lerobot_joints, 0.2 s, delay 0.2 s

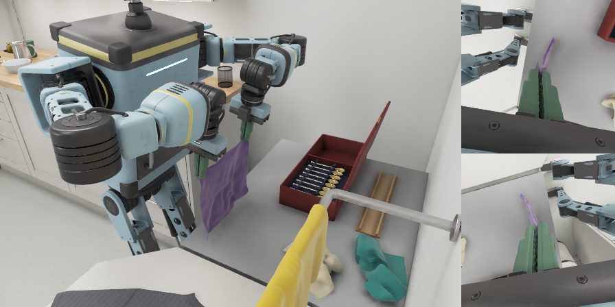R joints 106 36 -96 129 103 -84 2, 279 -114 252, -17 1 -99, -99 0 17, 2. L joints 98 37 -87 128 100 -92 1, 283 120 251, -18 1 -98, 98 -1 -18, 2. Torso joints 510. Base. Camera 747 -718 750, -45 73 -50, 86 51 -2
{"right_j1.pos": 106.3, "right_j2.pos": 35.7, "right_j3.pos": -96.2, "right_j4.pos": 128.7, "right_j5.pos": 102.6, "right_j6.pos": -84.1, "right_j7.pos": 1.9, "right_grip.pos": 2, "left_j1.pos": 97.7, "left_j2.pos": 36.6, "left_j3.pos": -87.5, "left_j4.pos": 127.9, "left_j5.pos": 100.1, "left_j6.pos": -92.1, "left_j7.pos": 1.1, "left_grip.pos": 2, "t1.pos": 510.1, "forward.pos": 0.0, "left.pos": 0.0, "turn_left.pos": 0.0}

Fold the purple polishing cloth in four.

{"right_j1.pos": 105.6, "right_j2.pos": 35.7, "right_j3.pos": -96.7, "right_j4.pos": 127.3, "right_j5.pos": 101.8, "right_j6.pos": -84.1, "right_j7.pos": 0.5, "right_grip.pos": 0, "left_j1.pos": 97.1, "left_j2.pos": 36.4, "left_j3.pos": -87.9, "left_j4.pos": 126.3, "left_j5.pos": 99.2, "left_j6.pos": -92.1, "left_j7.pos": -0.3, "left_grip.pos": 0, "t1.pos": 510.0, "forward.pos": -0.1, "left.pos": 0.0, "turn_left.pos": 0.0}
